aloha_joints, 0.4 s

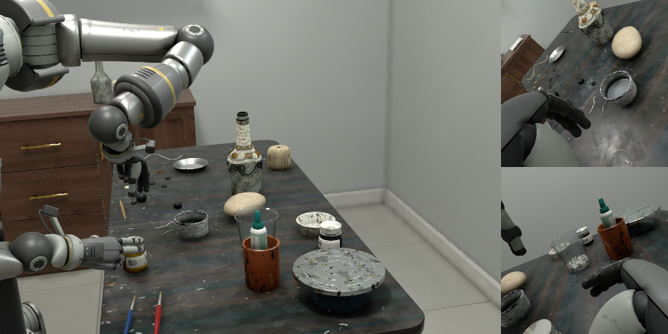R joints 27 27 -74 107 -137 17 -124, 315 155 848, -41 81 -42, 89 45 0, 80, tips 12 -7 104, 20 86 105, 5 86 105, -8 34 55, -18 33 50. L joints 93 52 -119 138 81 -104 -151, 298 243 929, 0 0 -100, 47 -88 0, 57, tips 13 -5 104, 20 -74 105, 5 -74 105, -8 -34 55, -18 -33 50. Torso joints 272. Camera 1202 -620 1384, -55 78 -31, 82 56 -4
[1.617, 0.901, -2.069, 2.409, 1.410, -1.814, -2.638, 0.70, 0.013, -0.005, 0.104, 0.020, -0.074, 0.105, 0.005, -0.074, 0.105, -0.008, -0.034, 0.055, -0.018, -0.033, 0.050, 0.463, 0.473, -1.290, 1.860, -2.392, 0.291, -2.158, 1.00, 0.012, -0.007, 0.104, 0.020, 0.086, 0.105, 0.005, 0.086, 0.105, -0.008, 0.034, 0.055, -0.018, 0.033, 0.050, 0.272]

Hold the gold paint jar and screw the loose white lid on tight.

done
